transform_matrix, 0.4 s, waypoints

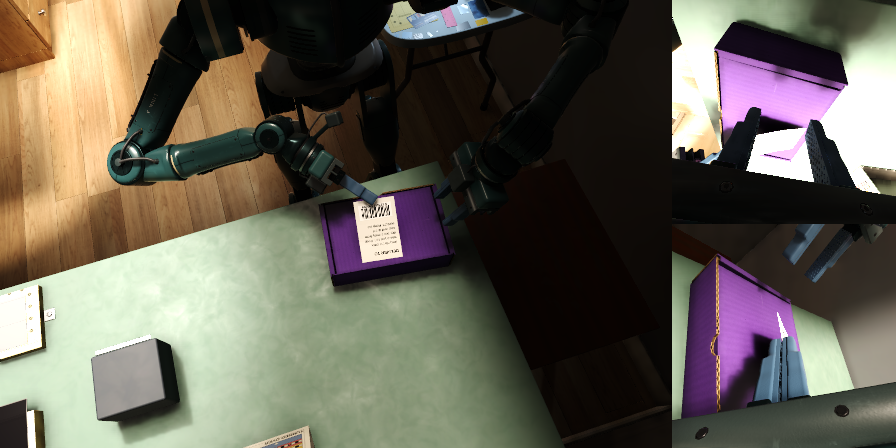R 432 -25 425, 68 66 -33, 48 -5 88, 0. L 499 96 445, -2 -42 -91, 100 -7 1, 44. Base. Camera 817 -151 1259, -39 6 -92, 27 96 -6
right matrix: -0.558 0.477 0.679 0.432 0.752 -0.054 0.657 -0.025 0.350 0.877 -0.329 0.425; gripper: 0.000
left matrix: 0.063 0.998 -0.019 0.499 0.904 -0.065 -0.422 0.096 -0.423 0.009 -0.906 0.445; gripper: 0.044
base: 0.000 0.000 0.000

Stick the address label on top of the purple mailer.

right matrix: -0.558 0.476 0.679 0.423 0.752 -0.055 0.657 -0.025 0.350 0.878 -0.327 0.397
left matrix: 0.063 0.998 -0.019 0.506 0.905 -0.065 -0.421 0.012 -0.421 0.010 -0.907 0.430
base: 0.000 0.000 -0.001
